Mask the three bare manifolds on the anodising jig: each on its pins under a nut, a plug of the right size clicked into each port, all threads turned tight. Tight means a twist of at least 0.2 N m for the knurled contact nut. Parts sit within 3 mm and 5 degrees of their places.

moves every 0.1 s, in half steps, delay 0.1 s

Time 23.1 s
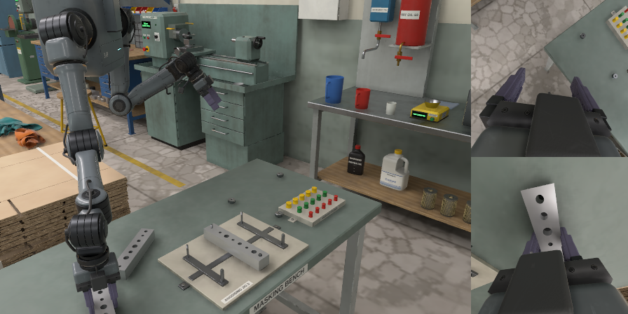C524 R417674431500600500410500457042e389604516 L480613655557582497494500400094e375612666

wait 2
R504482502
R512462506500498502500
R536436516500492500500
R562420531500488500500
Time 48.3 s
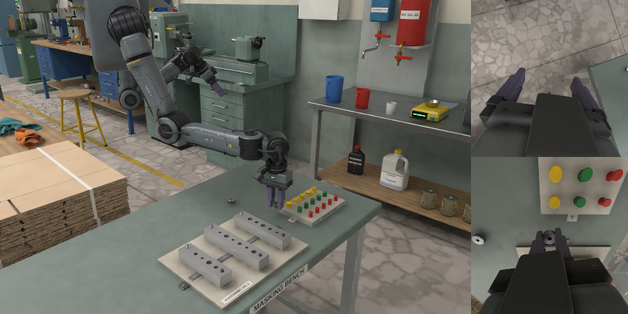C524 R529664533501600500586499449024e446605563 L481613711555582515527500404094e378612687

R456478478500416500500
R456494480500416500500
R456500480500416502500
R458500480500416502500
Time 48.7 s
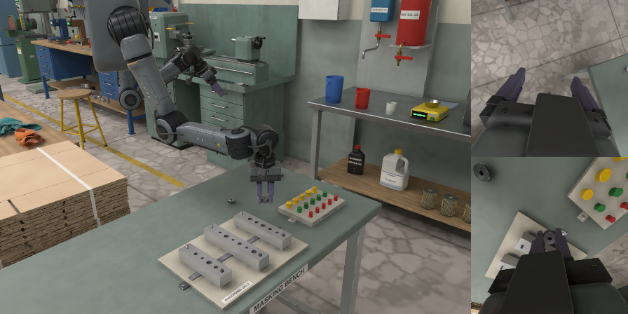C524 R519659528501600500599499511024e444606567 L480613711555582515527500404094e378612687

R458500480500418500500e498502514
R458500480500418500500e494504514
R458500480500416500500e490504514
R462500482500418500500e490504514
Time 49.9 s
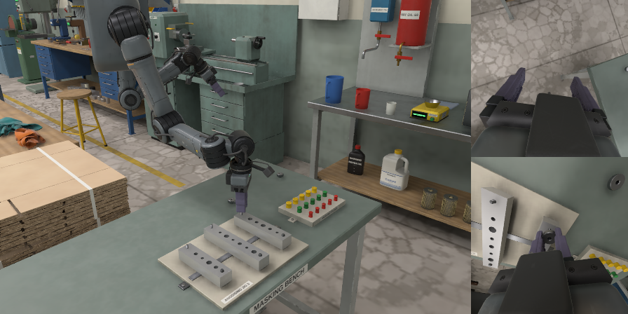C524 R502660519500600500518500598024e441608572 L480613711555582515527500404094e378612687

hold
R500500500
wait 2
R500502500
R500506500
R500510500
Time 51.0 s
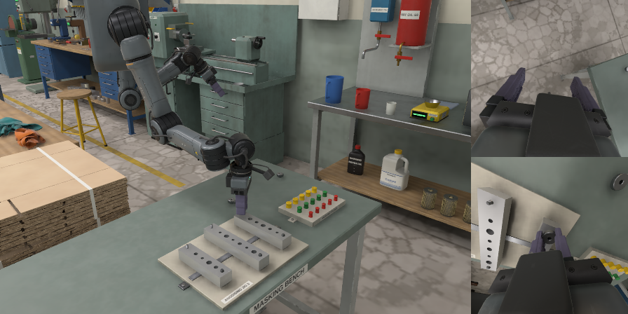C524 R502662519500600501518500598024e439608570 L480613711555582515527500404094e378612687

hold
hold
hold
hold
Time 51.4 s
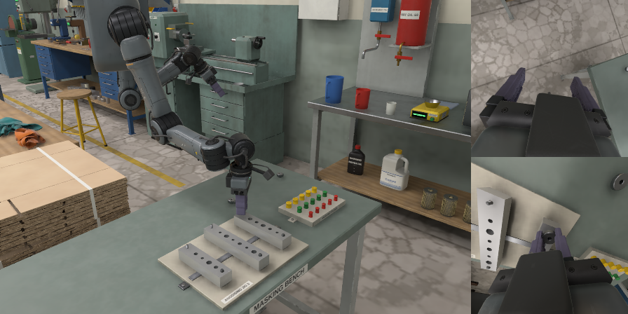C524 R502662519500600500518500598024e439608570 L480613711555582515527500404094e378612687

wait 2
R500496500
hold
R498498500498500500500
R498500502
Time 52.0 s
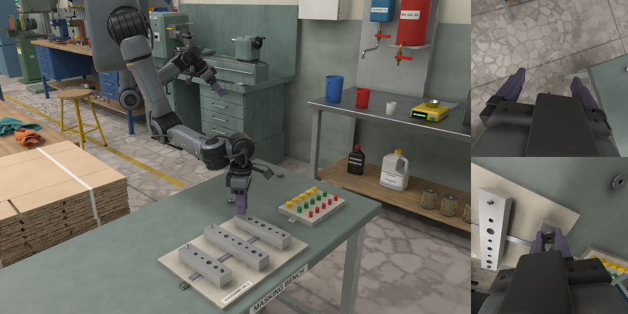C524 R502661519500600500518500598024e440608571 L481613711555582515527500404094e378612687

R498504502
R500508500
R500510500
R498510500
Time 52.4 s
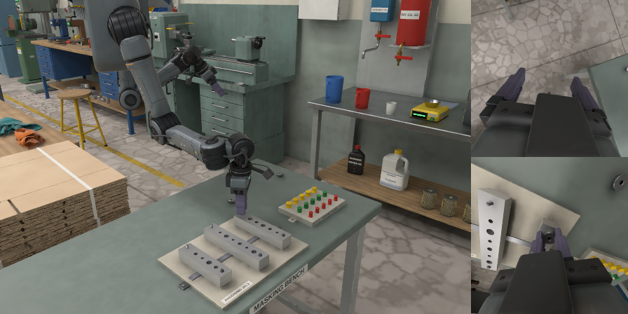C524 R501662520500600499518501598024e438609570 L481613711555582515527500404094e378612687

hold
hold
hold
R498502500500548500500
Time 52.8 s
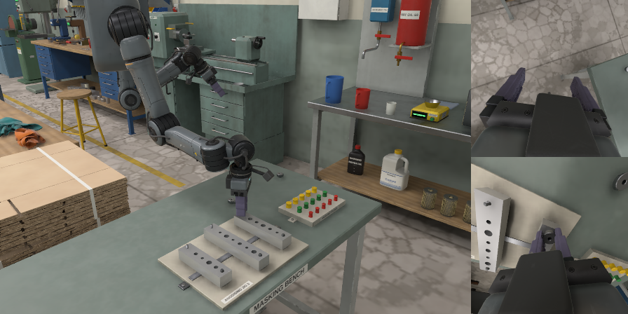C524 R502663519500600500518500598024e437609569 L481613711555582515527500404094e378612687

R498502500500598500500
R498502500500614500500
R498502502500616500500
R498502502500614500500
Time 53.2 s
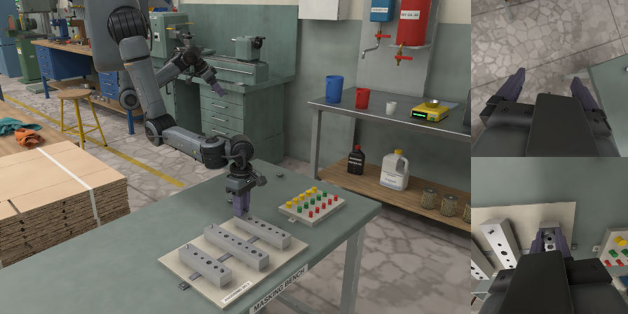C524 R502663519500600499570500571024e434610570 L481613711555582515527500404094e378612687

R498502502502614500500
R498502502500616500500
R498502502500616500500
R498502502502614500500
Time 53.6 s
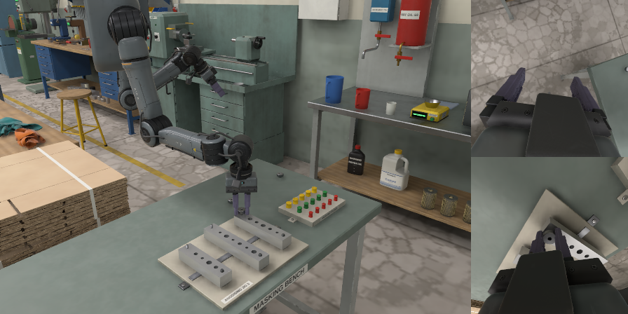C524 R501663519500600500600500491024e429611571 L481613711555582515527500404094e378612687

R500502502500614500500
R500502502500614500500
R500502502502614500500
R500502502500614500500
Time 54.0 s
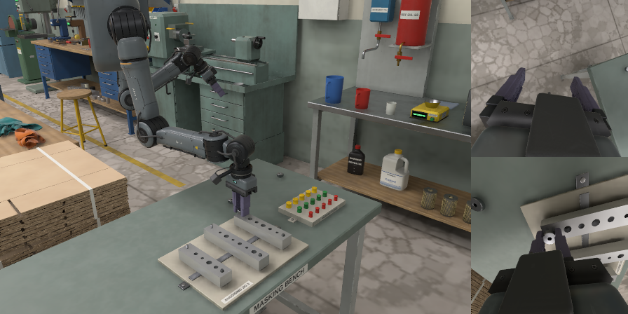C524 R501663519500600500556500417024e427611570 L480613711555582515527500404094e378612687

R500502500500614500500
R500502500500614500500
R500502500500614500500
R500502500500614500500
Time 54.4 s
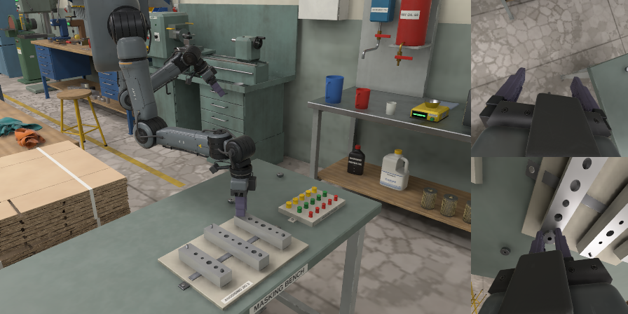C524 R501663520500600500471500404024e425611568 L480613711555582515527500404094e378612687

R500502500500614500500
R500502500500614500500
R500502500500614500500
R500502500500614500500
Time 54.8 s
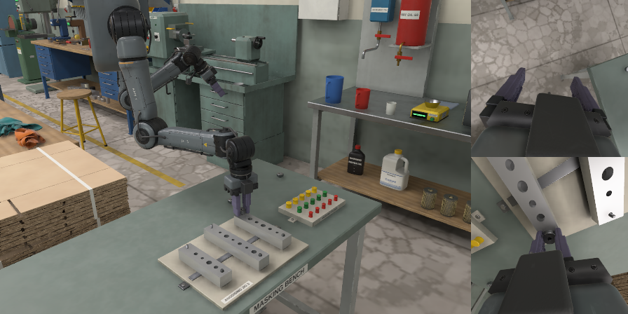C524 R501663520500600500408500462024e426611565 L481613711555582515527500404094e378612687

R500502498500614500500
R498502498500614500500
R498502498500614500500
R498502500500614500500
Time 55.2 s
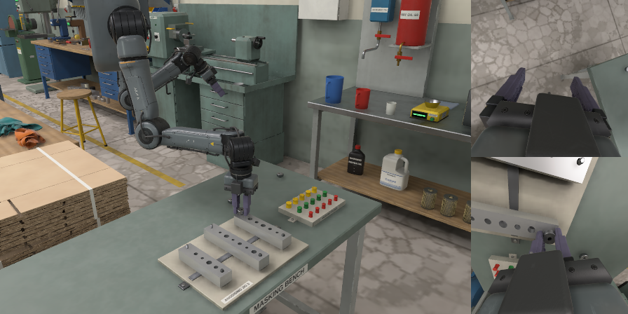C524 R502664520500600500412500547024e429610561 L481613711555582515527500404094e378612687

R498502500500614500500e506498494
R498502500500614500500e500500502
R498502500500614500500e500500502
R498502500500614500500e498500502
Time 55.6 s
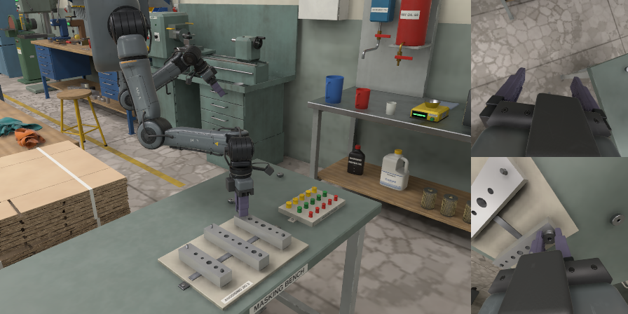C524 R502664520500600500481500598024e431609559 L481613711555582515527500404094e378612687

R496502500500614500511e500500502
R496502500500614500500e502500498
R498502500500606500500e502500498
R498502500500564500500
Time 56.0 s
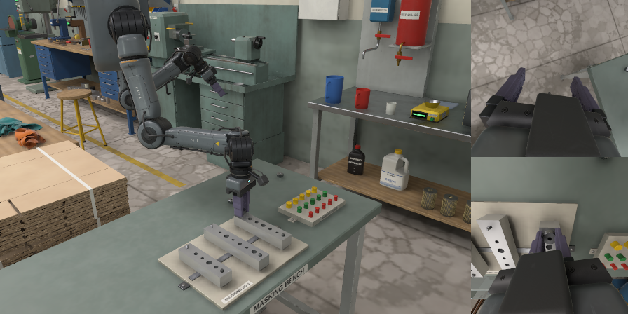C524 R502664519500600500564500577024e431608559 L481613711555582515527500404094e378612687

R498502502500522500500
hold
hold
hold
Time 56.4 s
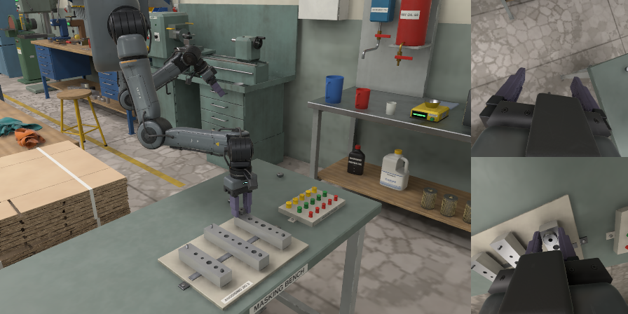C524 R501664520500600499584500555035e431608558 L480613711555582515527500404094e378612687

hold
R502500500500450500500
R502500500500400500500
R498500500500386500500
R498500500500386500500
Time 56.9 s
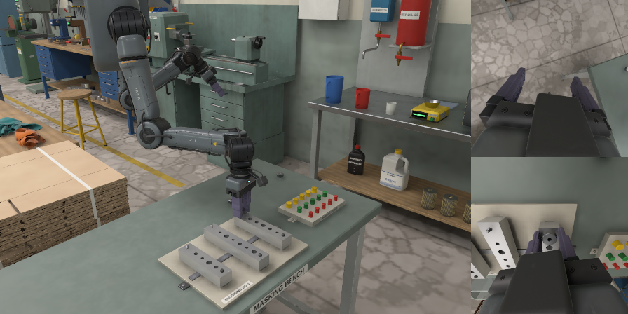C524 R501664520500600500548500588035e430609560 L481613711555582515527500404094e378612687

R500500498500386500500
R500500500500386500500
R500498500500388500500
R500500500500386498500
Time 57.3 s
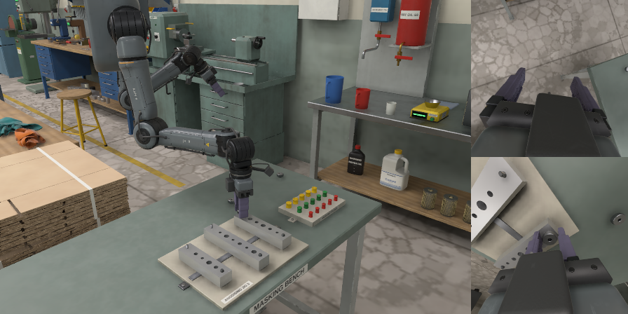C524 R501664520500600500462500592035e427610564 L481613711555582515527500404094e378612687

R502500500500386498500
R500500502500386500500
R500498500500386500500
R500500500500386500500
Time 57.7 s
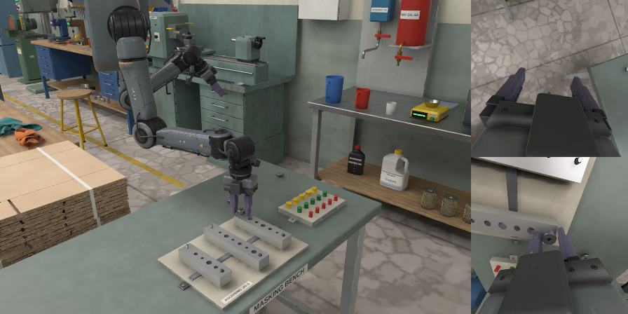C524 R501664520500600500404500529035e425611568 L480613711555582515527500404094e378612687

R500500500500388500500
R500500500500388500500
R500500500500386500500
R500500500500386500500
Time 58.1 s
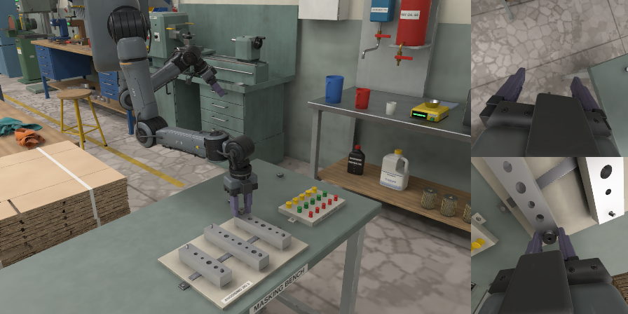C524 R501664520500600500417500445035e426611570 L480613711555582515527500404094e378612687

R500500500500386500500
R500500500500386500500
R500500500500386500500e526496498
R500500500500386500500
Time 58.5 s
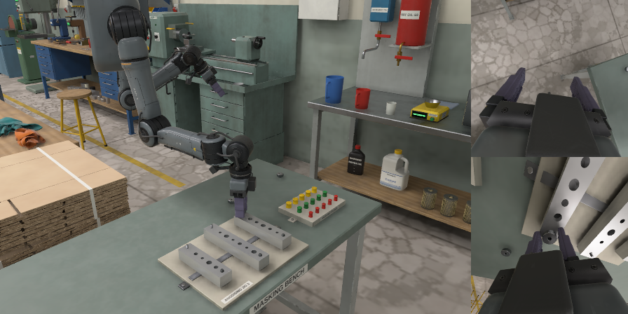C524 R501664520500600500491500400035e428611571 L480613711555582515527500404094e378612687

R500500500500386500500
R500500500500386500500
R500500500500386500500
R502498500500388500500
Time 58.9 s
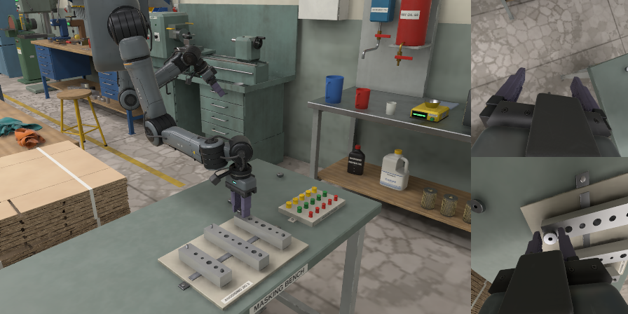C524 R501664520500600500571500430035e434610570 L480613711555582515527500404094e378612687

R500498500500388500500
R500500500500386500500e506498496
R500500500498386500500e496502498
R498500500498386500500e498502500
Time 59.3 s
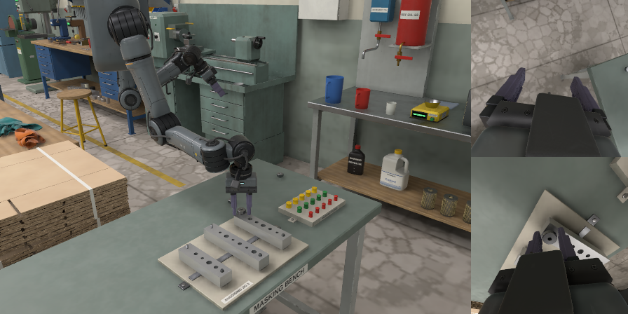C524 R501664520500600500599500510035e438609569 L481613711555582515527500404094e378612687

R500498498500386500500e498500500
R502500500500386500465e498500500
R500500502500384500500e500500500
R500500500500392500500
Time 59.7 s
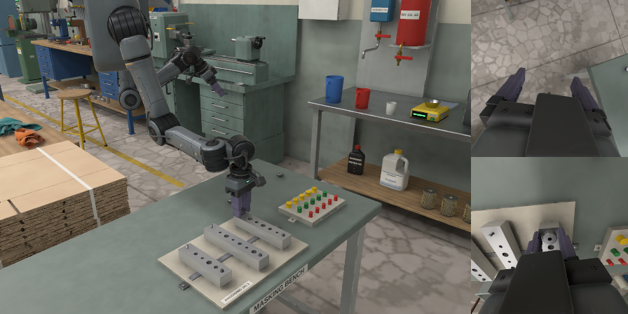C524 R501664520500600500555500584035e438609569 L481613711555582515527500404094e378612687

R500500500500436500500e506498498
R500500498500480500500
hold
R498500500500500500500
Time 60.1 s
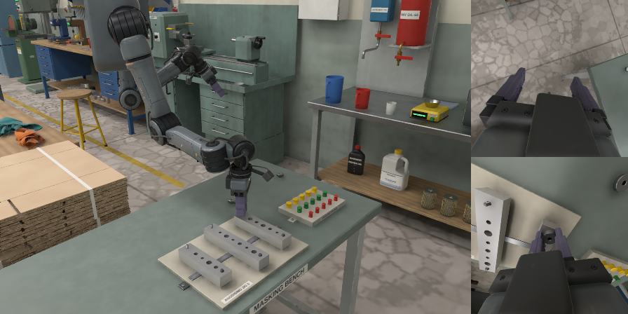C524 R501663519500600500518500598025e439608569 L481613711555582515527500404094e378612687

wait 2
R498500500500550500500
R498500500500598500500
R498500500500614500500
R498500500500616500500
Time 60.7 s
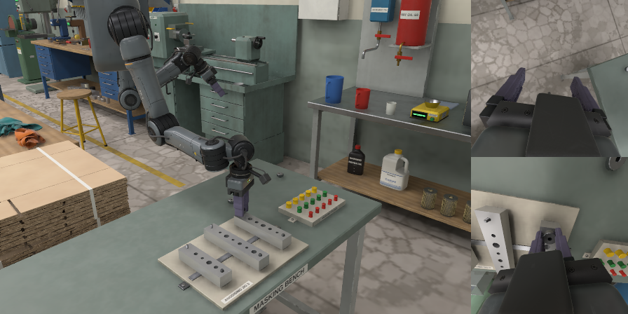C524 R501663520500600499552500586025e436609569 L481613711555582515527500404094e378612687

R498500500502616500500
R498500500502616500500
R498500500500616500500
R498502500500616500500
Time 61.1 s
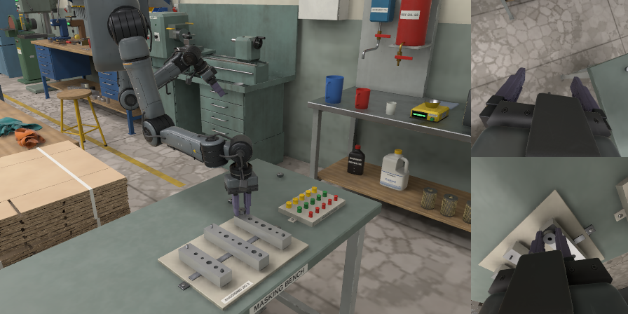C524 R501664520500600500599500514025e431610571 L481613711555582515527500404094e378612687

R498502500500616500500
R498502500500616500500
R498502500500614500500
R498502500500614502500
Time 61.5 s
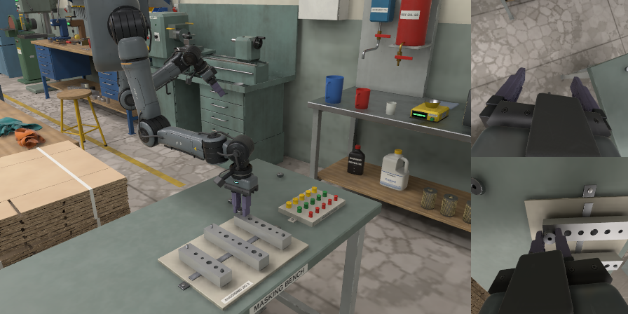C524 R501664520500600500573500431025e428611571 L481613711555582515527500404094e378612687

R498502500500614500500
R498502500500614500500
R498502500500614500500
R498502500502614500500
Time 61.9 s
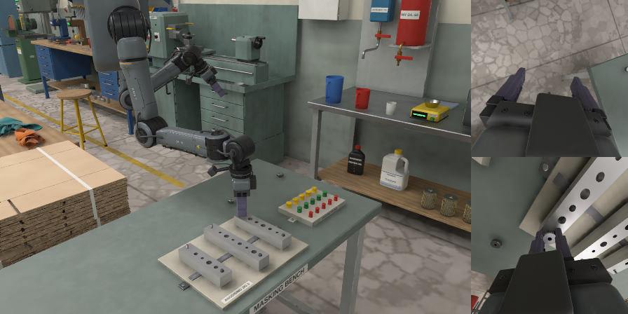C524 R501664520500600500493500400025e426611569 L481613711555582515527500404094e378612687

R498502500502614500500
R498502500500614500500
R500502500500614500500
R500502500500614500500
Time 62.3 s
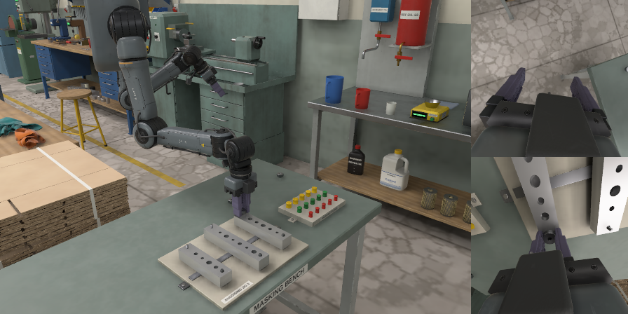C524 R501664520500600500418500442024e426611567 L481613711555582515527500404094e378612687

R498502500500614500500
R498502500502614500500
R498502500500614500500
R498502500500614500500
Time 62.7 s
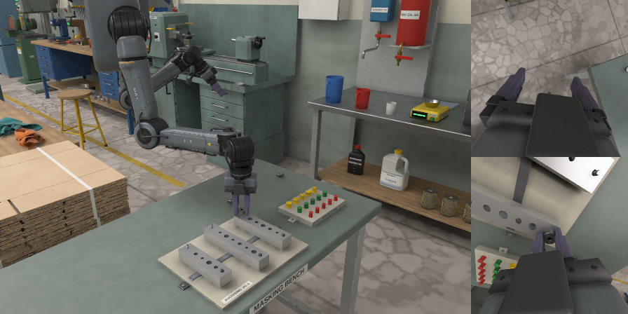C524 R501664520500600500404500527024e428610563 L481613711555582515527500404094e378612687

R498502500500614500500
R498502500500614500500e512496488
R498502500500614500500e506498496
R498502500500614500500e502500498
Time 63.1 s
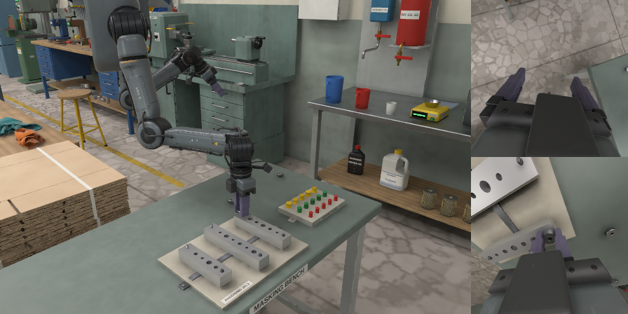C524 R502664520500600499460501592024e431609559 L481613711555582515527500404094e378612687

R498502500500614500500e500500502
R498502500500614500511e500500502
R498502500500614500500e502500498
R498502500500606500500e502500498
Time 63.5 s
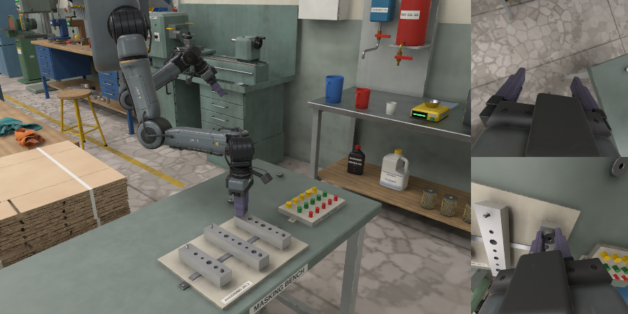C524 R501664519500600499546501589024e431609559 L481613711555582515527500404094e378612687

R498502500500564500500
R498502500500522500500
hold
hold
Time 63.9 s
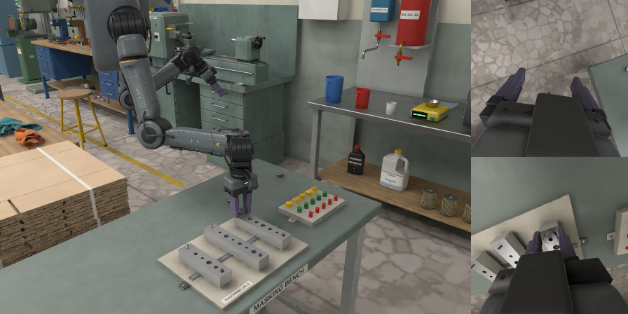C524 R501664519499600500584501555035e432608558 L480613711555582515527500404094e378612687

hold
hold
R500500500500450500500
R500500500500400500500
R500500502500386500500
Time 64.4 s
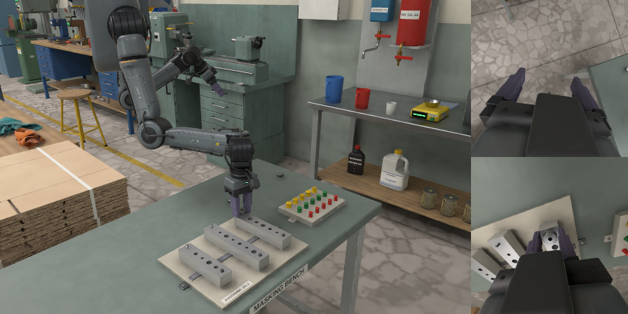C524 R501664519499600500574501567035e431609559 L481613711555582515527500404094e378612687

R500500500500386500500
R500500498500386498500
R500500500500386498500
R500500502500386500500
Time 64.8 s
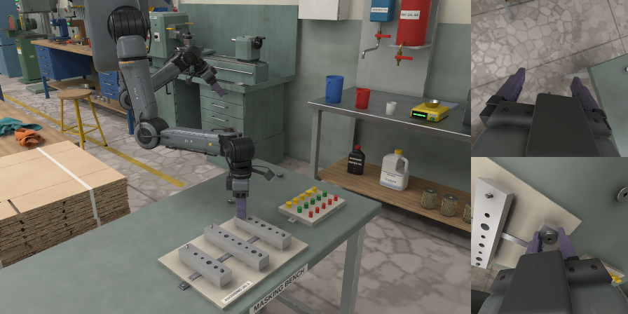C524 R501664519500600499494501600035e427610564 L481613711555582515527500404094e378612687

R500500500500386500500
R500498498500386500500
R500500500500388500500
R500500500500388500500
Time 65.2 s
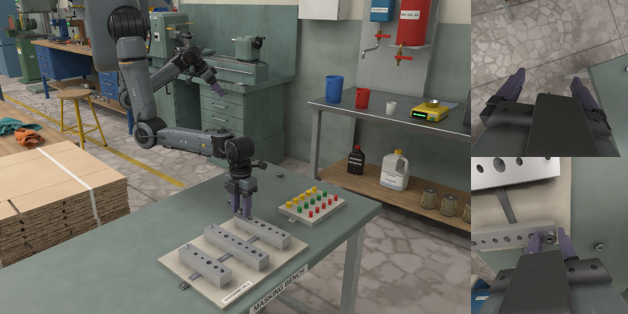C524 R501664519500600500419500558035e425611567 L480613711555582515527500404094e378612687

R502500500500386500500
R502500502500386500500
R500500502500386500500
R498500500500386500500
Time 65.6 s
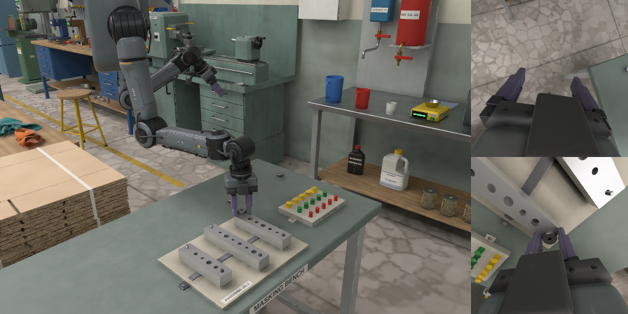C524 R501664520500600500403500475035e426611570 L481613711555582515527500404094e378612687

R500500498500386500500
R500500500500386500500
R500500500500386500500
R500500500500386502500
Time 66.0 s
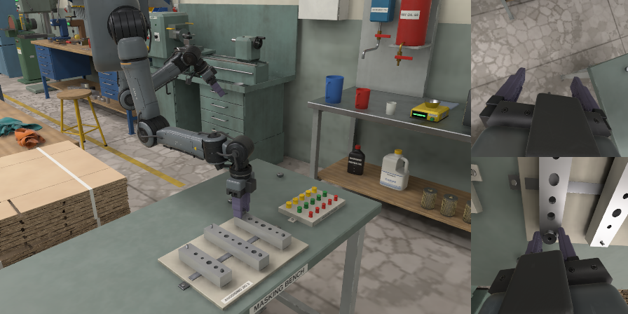C524 R501664519501600500458500409035e428611571 L481613711555582515527500404094e378612687

R500500500500386502500e528496496
R500500500500386500500
R500500500500386500500
R500500500500386500500
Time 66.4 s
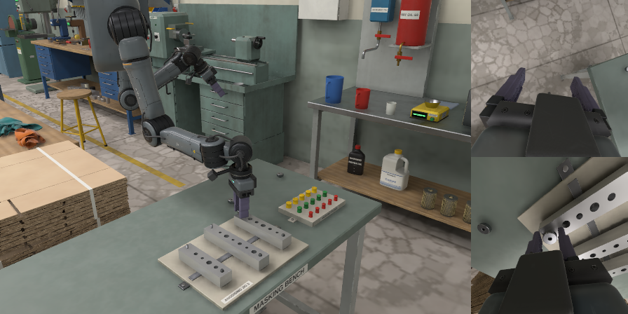C524 R501664520500600500544500410035e432610571 L481613711555582515527500404094e378612686

R502500500500386500500
R500500500500388502500
R500500500500386500500e512496496
R500500500500386500500e498498500
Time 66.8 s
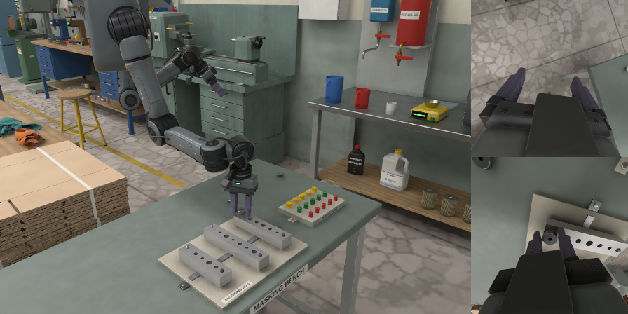C524 R501664520500600500597500477035e438609569 L480613711555582515527500404094e378612686

R498500500500386500500e496500502
R500500500500386500500e498500502
R500500500500386500465e500500500
R500500500500386500500e502500500
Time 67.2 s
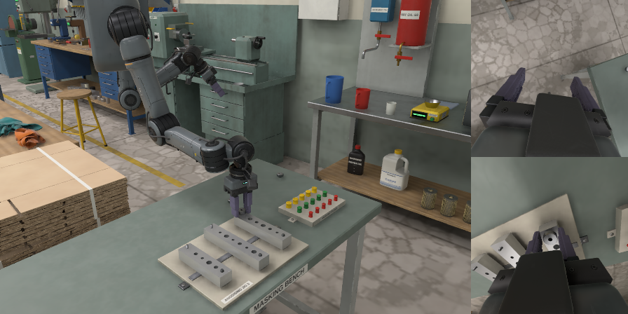C524 R501664520500600500579500561035e437609569 L480613711555582515527500404094e378612687

R500500500500394500500e506498498
R500500500500434500500
R502498498500478500500
R500500500
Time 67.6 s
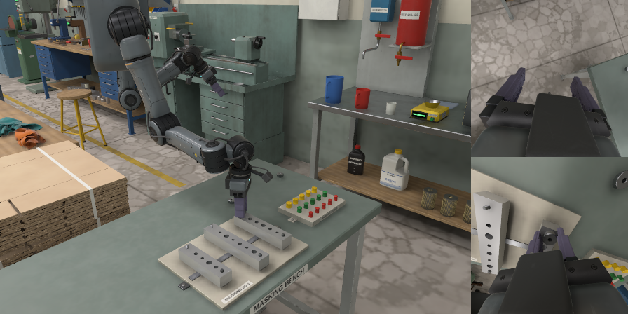C524 R501664520500600500519500598025e438608568 L480613711555582515527500404094e378612687

hold
hold
hold
R500500500500550500500
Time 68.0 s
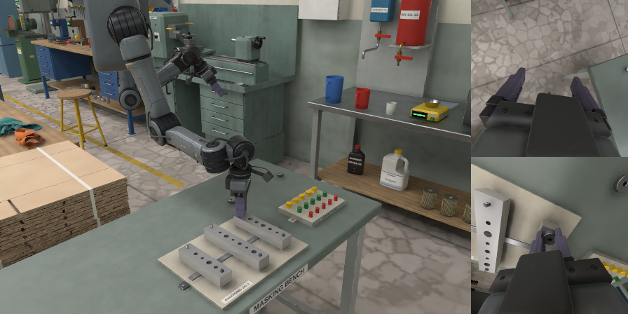C524 R501664520500600500518500598024e439608568 L480613711555582515527500404094e378612687

R500500500500598500500
R500500500500614500500
R500500500500614500500
R500500498500614500500
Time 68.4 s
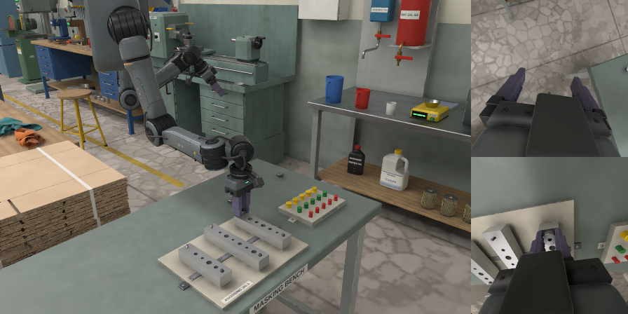C524 R501664520500600499577501563024e435610569 L480613711555582515527500404094e378612687

R500500498500614500500
R500500498500614500500
R500500498500614500500
R498500498500614500500
